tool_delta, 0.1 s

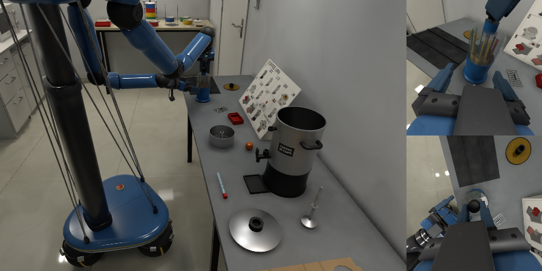R 24 560 1520, -4 94 34, 99 0 12, 27. L -38 668 1499, 73 39 55, 60 0 -80, 94. Base. Camera 1520, 2 56 83, 100 -3 0

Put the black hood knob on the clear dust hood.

R500500502500500500473 L500505501 B500500500
